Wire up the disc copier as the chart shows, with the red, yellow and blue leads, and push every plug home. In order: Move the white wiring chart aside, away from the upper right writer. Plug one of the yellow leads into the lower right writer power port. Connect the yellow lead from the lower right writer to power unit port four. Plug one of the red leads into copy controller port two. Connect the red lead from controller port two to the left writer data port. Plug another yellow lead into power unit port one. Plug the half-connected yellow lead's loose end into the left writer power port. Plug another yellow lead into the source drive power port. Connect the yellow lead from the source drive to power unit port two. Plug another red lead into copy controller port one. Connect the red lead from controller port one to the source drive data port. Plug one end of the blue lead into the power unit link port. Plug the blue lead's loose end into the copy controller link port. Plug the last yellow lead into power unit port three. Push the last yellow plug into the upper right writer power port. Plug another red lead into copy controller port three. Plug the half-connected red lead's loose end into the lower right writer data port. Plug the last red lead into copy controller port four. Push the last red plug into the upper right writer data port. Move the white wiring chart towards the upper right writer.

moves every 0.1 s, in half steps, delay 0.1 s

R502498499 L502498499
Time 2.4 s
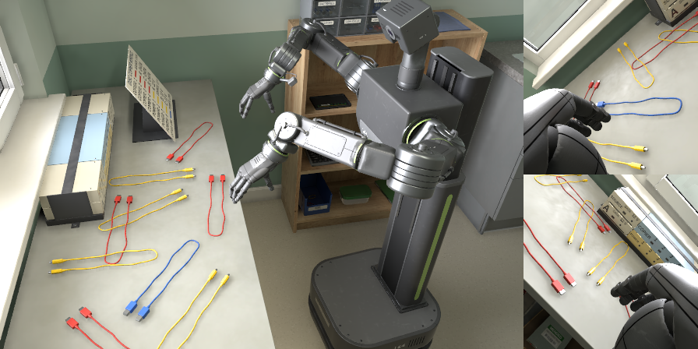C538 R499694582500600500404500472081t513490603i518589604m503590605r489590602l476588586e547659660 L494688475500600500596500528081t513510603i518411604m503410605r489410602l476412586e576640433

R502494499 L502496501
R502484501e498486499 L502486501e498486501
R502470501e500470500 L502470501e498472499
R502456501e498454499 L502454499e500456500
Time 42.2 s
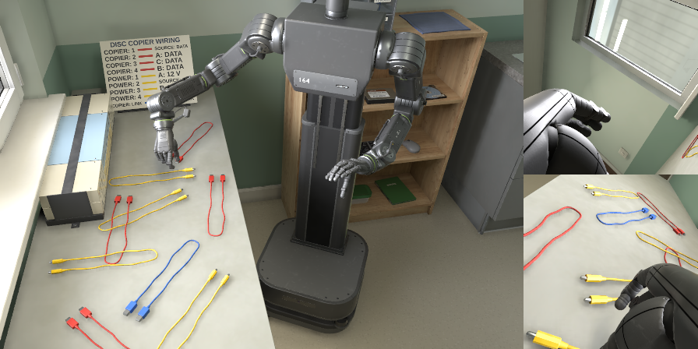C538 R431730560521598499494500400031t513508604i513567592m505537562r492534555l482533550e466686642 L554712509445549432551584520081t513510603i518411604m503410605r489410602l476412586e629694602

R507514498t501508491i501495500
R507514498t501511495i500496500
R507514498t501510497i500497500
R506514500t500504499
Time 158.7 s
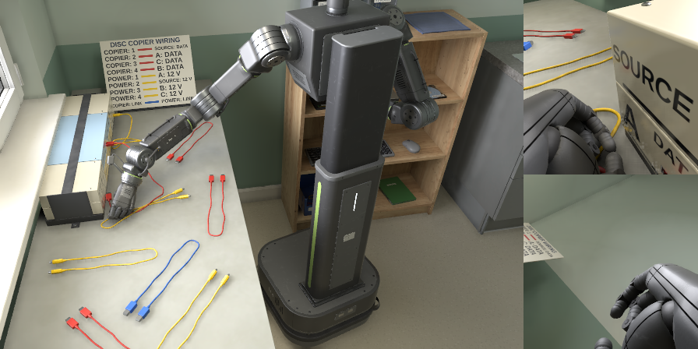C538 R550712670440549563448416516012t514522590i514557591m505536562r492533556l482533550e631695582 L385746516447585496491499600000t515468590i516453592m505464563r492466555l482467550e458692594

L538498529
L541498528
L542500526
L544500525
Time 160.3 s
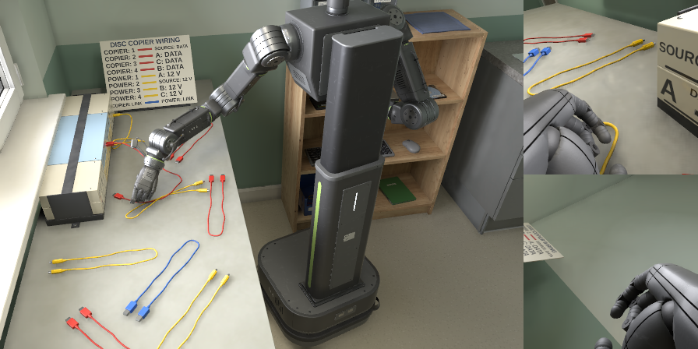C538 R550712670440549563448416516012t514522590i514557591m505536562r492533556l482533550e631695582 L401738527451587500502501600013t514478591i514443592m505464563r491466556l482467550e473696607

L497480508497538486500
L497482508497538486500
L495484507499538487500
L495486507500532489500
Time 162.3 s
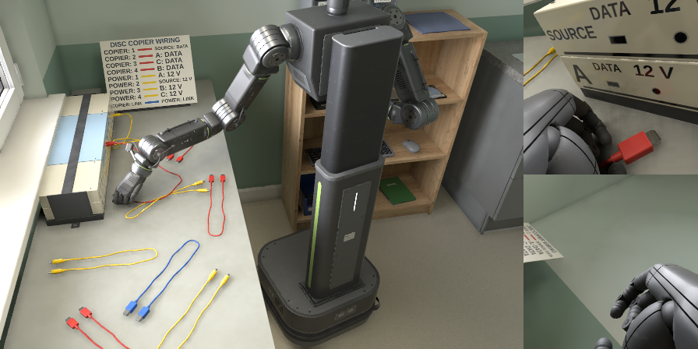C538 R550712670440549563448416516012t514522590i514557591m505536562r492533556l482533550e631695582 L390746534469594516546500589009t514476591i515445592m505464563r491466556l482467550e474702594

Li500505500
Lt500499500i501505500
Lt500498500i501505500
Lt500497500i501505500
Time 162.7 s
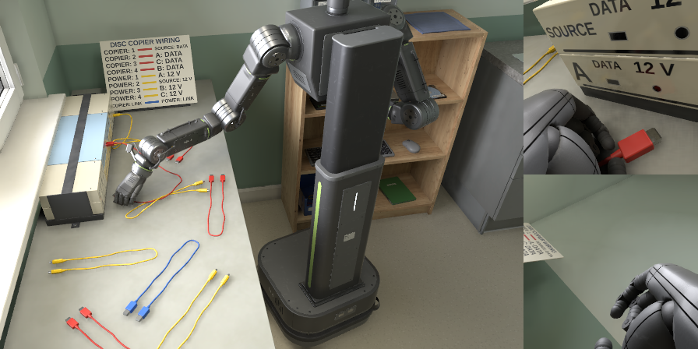C538 R550712670440549563448416516012t514522590i514557591m505536562r492533556l482533550e631695582 L390746534469594516546500589003t515473591i515451592m505464563r491466556l482467550e474702593

Lt499496500i500505500
Lt499496500
Lt500497499i501504498m500500499
Lt501490494i502510493m500500498r500500498l500500498
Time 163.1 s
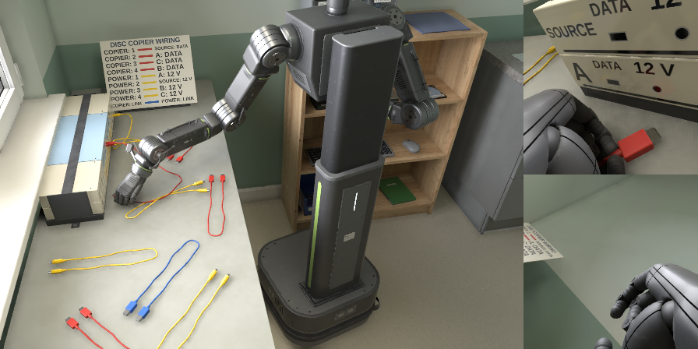C538 R550712670440549563448416516012t514522590i514557591m505536562r492533556l482533550e631695582 L390746534469594516546500589000t515471591i516456593m505464563r491466556l482467550e474702593

L500498500t502484490i504516488m500500497l501500498
L500492500t502482489i503517487m500500497r500500497
L502484501t501487493i502513491m500500497l501499498
L502476501t501492496i502508495m500500497r500500498l501500498
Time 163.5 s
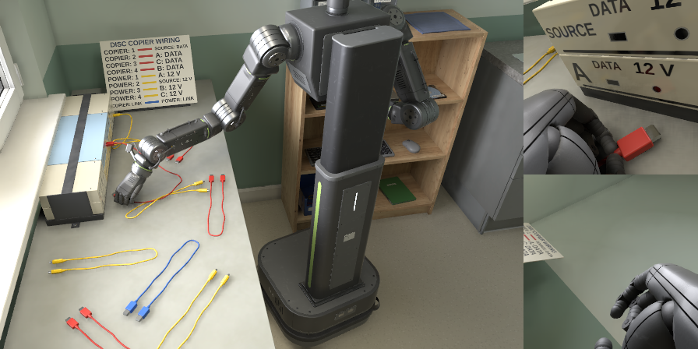C538 R550712670440549563448416516012t514522590i514557591m505536562r492533556l482533550e631695582 L390746534469594516546500589000t515470590i516457592m505464560r491466554l482467548e474702593

L502470501r500500498l500500498
L502464501m500500497r500500498l500500498
L502462501r500500498
L502472501
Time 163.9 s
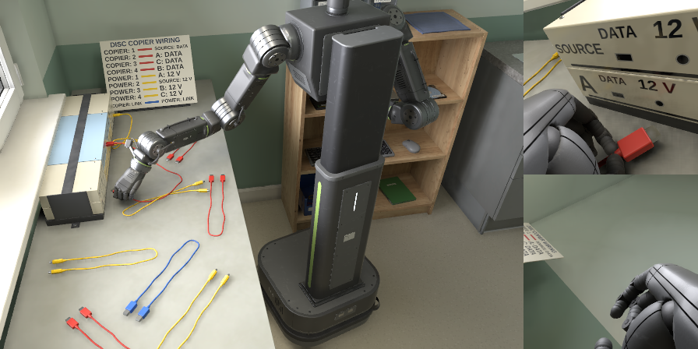C538 R550712670440549563448416516012t514522590i514557591m505536562r492533556l482533550e631695582 L390741534469594516546500589000t515470591i516457592m506463557r491466551l482467546e473702594

Lm500500498r500499498l500499498
hold
hold
L503490499500492500500m500499499r500499498l500499499
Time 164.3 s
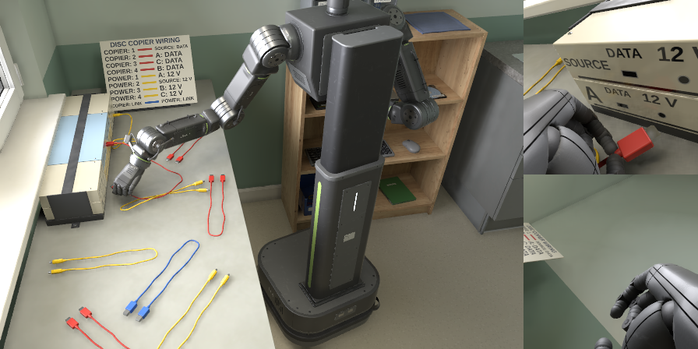C538 R550712670440549563448416516012t514522590i514557591m505536562r492533556l482533550e631695582 L390738534469594516546500589000t515470591i516457592m506463554r491466549l482466544e473701595

L506480500501484498500
L513472499501474498500
L522468498501466498500
L530472494501460496500t501489494i502510493r500499499
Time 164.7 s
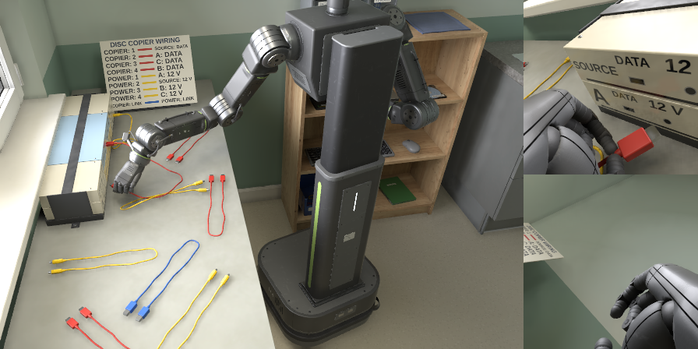C538 R550712670440549563448416516012t514522590i514557591m505536562r492533556l482533550e631695582 L391735533469594513538500593000t515470591i516457592m506462553r492465547l482465543e471699598

L534480489501458496500t501488493i502512492
L524498486501458496500t502486492i503513491
L513516483501458496500t502484491i503514490
L497528486501460496500t502483489i503516488
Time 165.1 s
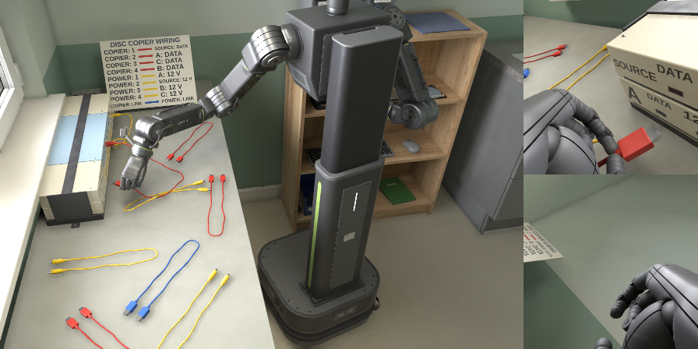C538 R550712670440549563448416516012t514522590i514557591m505536562r492533556l482533550e631695582 L396732532468594506513498599000t515470591i516457592m506462553r492464547l482465543e468695604

L484530490501460496500t502482488i504516487
L483524494501466496500
L486516497501474498500
L492508499t502484490i503515489
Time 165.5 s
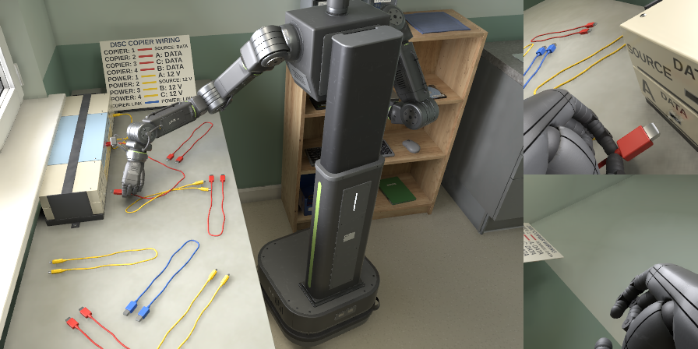C538 R550712670440549563448416516012t514522590i514557591m505536562r492533556l482533550e631695582 L394737529469595500488497599000t515469591i516457592m506462553r492464547l482465543e462691603

L498502499500494500500t501489494i502511493m500500499
Lt501491496i502508495
hold
Li502509494
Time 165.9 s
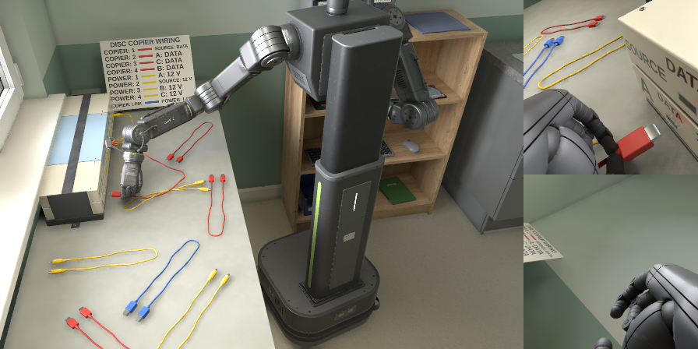C538 R550712670440549563448416516012t514522590i514557591m505536562r492533556l482533550e631695582 L393738529470595498482497598000t515470591i516457592m506462552r492464547l482465543e460690602

L500498500
L494500498
L487500495
L487500495
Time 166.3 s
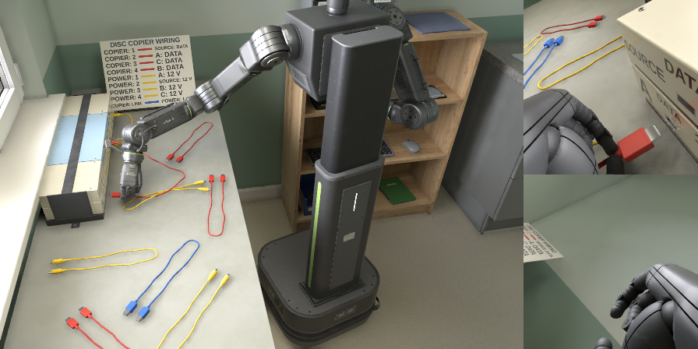C538 R550712670440549563448416516012t514522590i514557591m505536562r492533556l482533550e631695582 L392738529470595498482497598000t515470591i516457592m506462552r492464547l482465543e460690602

L489500496
L492498497
L492498497
L494498500
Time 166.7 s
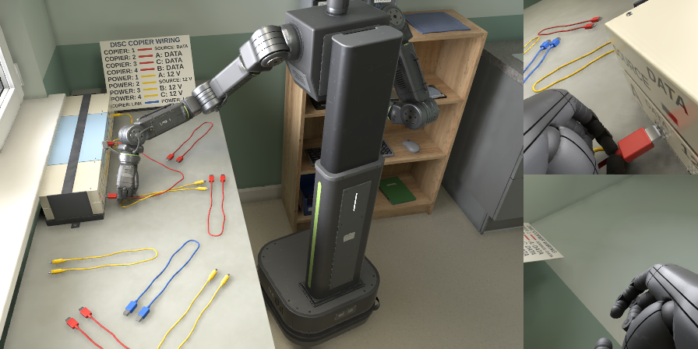C538 R550712670440549563448416516012t514522590i514557591m505536562r492533556l482533550e631695582 L390739528470595498482497598000t515470591i516457592m506462552r492464547l482465543e458689600

L494498500
hold
Lt501489494i502510493m500500501
Lt502487493i503512492
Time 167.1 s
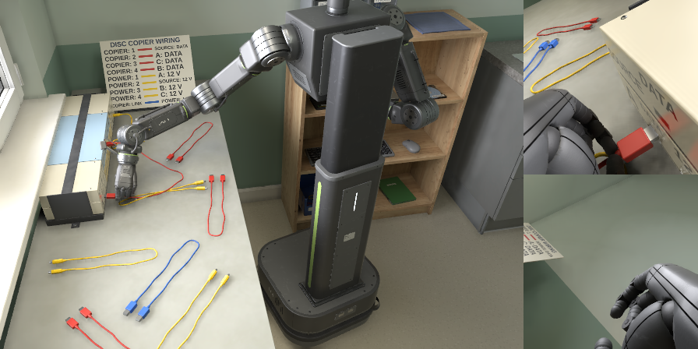C538 R550712670440549563448416516012t514522590i514557591m505536562r492533556l482533550e631695582 L389739528470595498482497598000t515470591i516457592m506462552r492464547l482465543e457689599

Lt502485491i503513490
Lt502484490i503515489
Lt503481488i504517487
L498494499
L497490501
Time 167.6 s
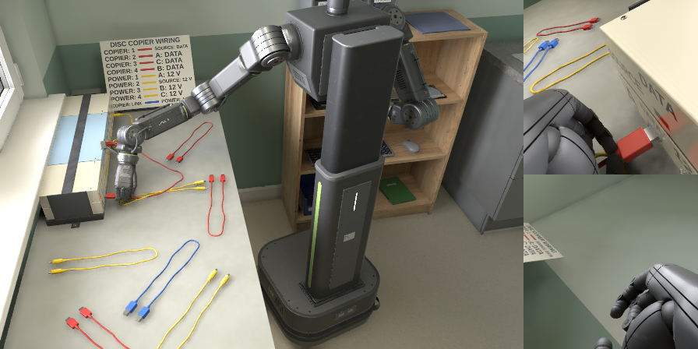C538 R550712670440549563448416516012t514522590i514557591m505536562r492533556l482533550e631695582 L389739528470595498482497598000t515469591i516457592m506462553r492464547l482465543e457689599

L496490500
L492492499
L490496498
L488496498
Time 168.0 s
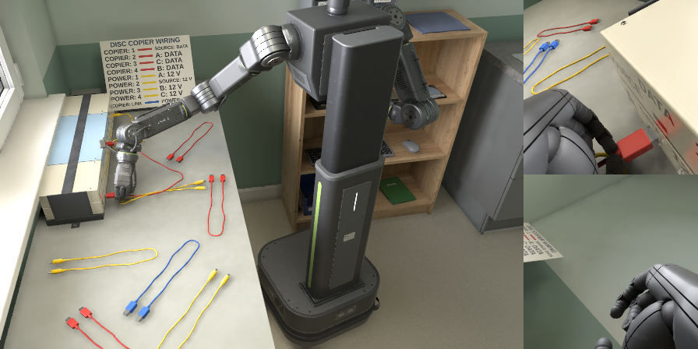C538 R550712670440549563448416516012t514522590i514557591m505536562r492533556l482533550e631695582 L388738528470595498482497598000t514469591i516457592m506462553r492464547l482465543e457689599

L488498498
L486498497
L485498499
L484498498
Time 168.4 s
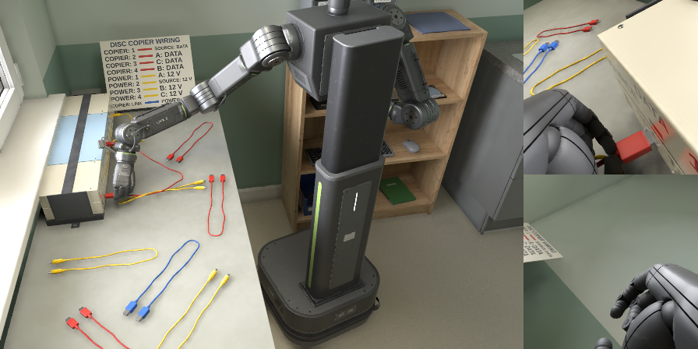C538 R550712670440549563448416516012t514522590i514557591m505536562r492533556l482533550e631695582 L387737528470595498482497598000t513469591i516457593m506462553r492464547l482465543e456688598

hold
hold
hold
hold
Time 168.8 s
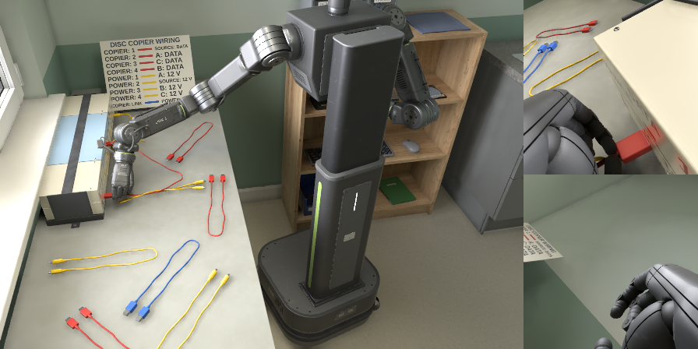C538 R550712670440549563448416516012t514522590i514557591m505536562r492533556l482533550e631695582 L387737528470595498482497598000t513469591i516457593m506462553r492464547l482465543e456688597

L498498499t504483489i504516487r500500501
L504498500t503492495i502506493m500500503r500502502l500500502
L506498500t501504499i499492498m500502505r500502504l501503504
Lt501509500i498486499m500501508r500502507l501502506
L506494500t500510501i498485501
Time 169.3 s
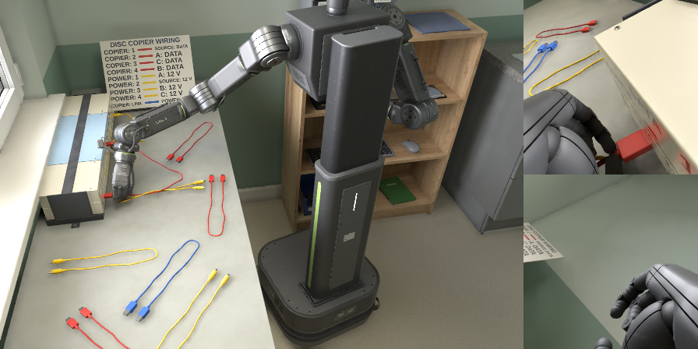C538 R550712670440549563448416516012t514522590i514557591m505536562r492533556l482533550e631695582 L387737528470595498482497598000t514471590i516453590m506464557r492466550l482467546e456688598

L508492501t500507500i499492501l500500503
L510480502t500502500m499500502r500500502
L514468503i500501500l500500501
L520448503m500500501
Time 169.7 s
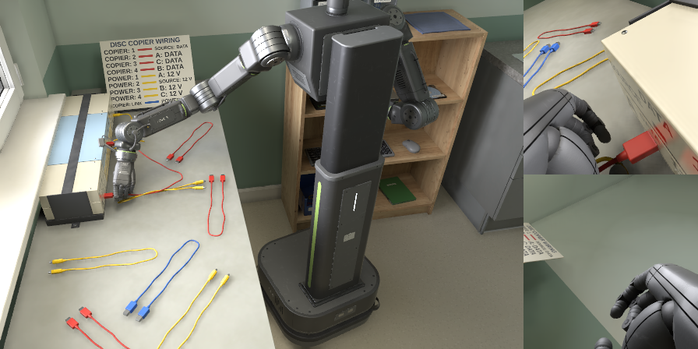C538 R550712670440549563448416516012t514522590i514557591m505536562r492533556l482533550e631695582 L388735528470595498482497598013t514479591i514442591m505464562r492467555l482467550e457688599

L528432506
L540418506
L548414509
L548426507
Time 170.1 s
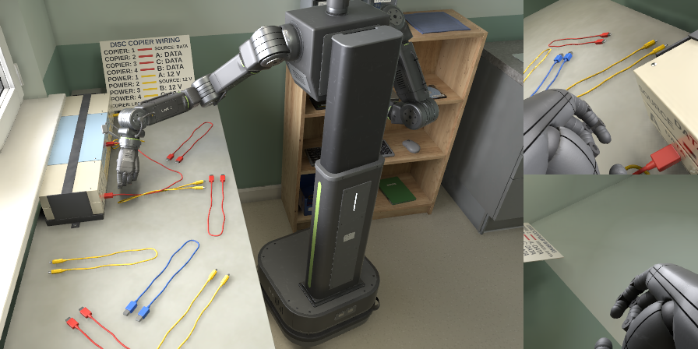C538 R550712670440549563448416516012t514522590i514557591m505536562r492533556l482533550e631695582 L394723529469595498482497598013t514478591i514443591m505464563r492467555l482467550e457686605

L540444506
L526468505
hold
L504496500
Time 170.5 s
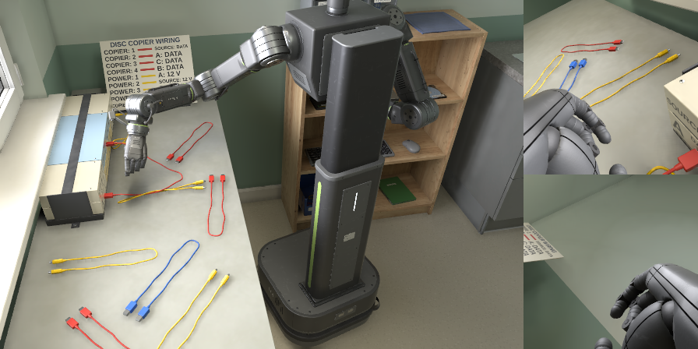C538 R550712670440549563448416516012t514522590i514557591m505536562r492533556l482533550e631695582 L400714530469595498482497598013t514478591i514443591m505464563r492467555l482467550e459684610

hold
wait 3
R502492501e500490500 L502490501e499490502
R502478501e500478500 L502476501e499476502
R503460499e500462500 L503460499e497460501
